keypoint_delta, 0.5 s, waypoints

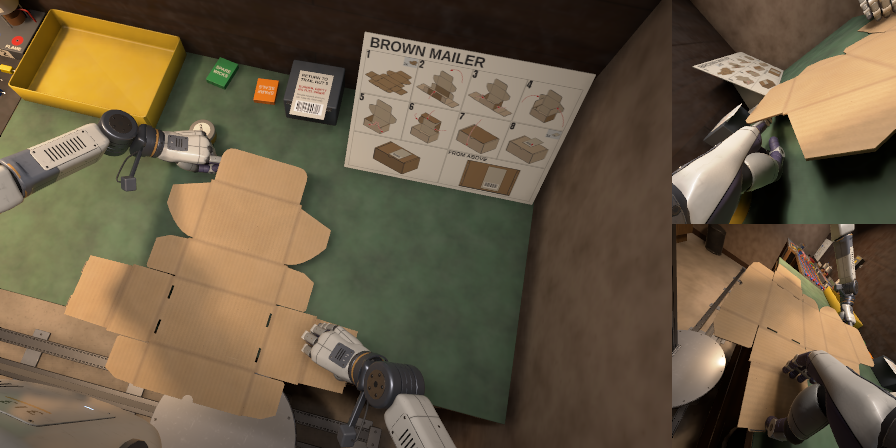R -3 973 59, -2 100 2, -83 -2 56, 68, tips 16 13 124, 21 96 125, 4 96 125, -12 96 122, -28 97 106. L -271 1003 475, 26 97 2, -96 26 -7, 0, tips 27 -84 88, 27 -145 95, 5 -40 64, -10 -38 59, -21 -38 54. Base. Camera 1871, 1 94 33, 100 -1 0

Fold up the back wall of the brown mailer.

R500511499487500508512500491t496506501i499500500m500500499r500501500l500500500 L501501501500499499500499499t500500500i502494491m500500500r500500500l500500500 B500500500
